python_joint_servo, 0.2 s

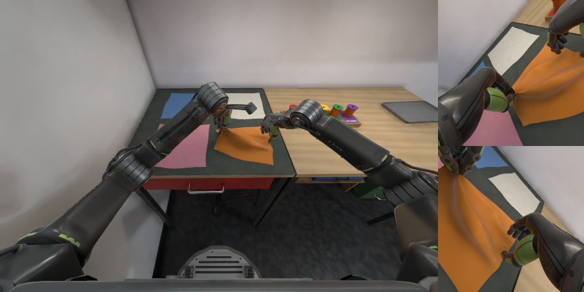R joints 56 47 -55 103 -132 70 -146, 558 -205 867, 5 1 -100, 97 24 5, 39, tips 15 20 124, 21 74 125, 4 74 125, -13 74 122, -28 76 109. L joints 60 6 -50 89 27 -92 40, 559 -27 909, 1 0 -100, -97 24 -1, 0, tips 16 -46 121, 16 -60 126, 4 -54 123, -12 -51 122, -27 -53 110. Torso joints 357. Base. Head 0 49. Camera 101 -2 1323, 66 0 -75, 0 -100 0
right.servo_j([0.984, 0.817, -0.955, 1.789, -2.302, 1.213, -2.555])
right.gripper.move(0.039)
right.move_thumb(0.015, 0.020, 0.124)
right.move_index(0.021, 0.074, 0.125)
right.move_middle(0.004, 0.074, 0.125)
right.move_ring(-0.013, 0.074, 0.122)
right.move_little(-0.028, 0.076, 0.109)
left.servo_j([1.045, 0.104, -0.879, 1.554, 0.470, -1.611, 0.700])
left.gripper.move(0.000)
left.move_thumb(0.016, -0.046, 0.121)
left.move_index(0.016, -0.060, 0.126)
left.move_middle(0.004, -0.054, 0.123)
left.move_ring(-0.012, -0.051, 0.122)
left.move_little(-0.027, -0.053, 0.110)
torso.move(0.357)
base.move(0.000, 0.000, 0.000)
head.move(-0.001, 0.850)

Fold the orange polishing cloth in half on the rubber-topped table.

right.servo_j([0.973, 0.816, -0.959, 1.786, -2.312, 1.199, -2.552])
right.gripper.move(0.045)
right.move_thumb(0.015, 0.016, 0.124)
right.move_index(0.021, 0.078, 0.125)
right.move_middle(0.004, 0.078, 0.125)
right.move_ring(-0.013, 0.078, 0.122)
right.move_little(-0.028, 0.080, 0.109)
left.move_thumb(0.019, -0.069, 0.109)
left.move_index(0.019, -0.038, 0.117)
left.move_middle(0.004, -0.049, 0.121)
